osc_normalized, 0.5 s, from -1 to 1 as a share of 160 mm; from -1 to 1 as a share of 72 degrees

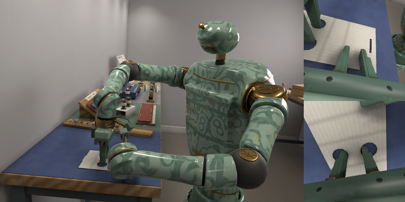R 569 -6 12, 1 0 -100, 48 88 0, 32. L 503 77 17, -40 -75 -53, -88 47 0, 22. Base. Camera 778 732 421, -44 -86 -24, -90 44 8

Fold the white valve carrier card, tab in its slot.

[-0.019, 0.009, 0.093, -0.080, -0.147, 0.005, 0.53, 0.000, 0.000, 0.000, 0.000, 0.000, 0.000, 0.60, 0.000, 0.000, 0.000]
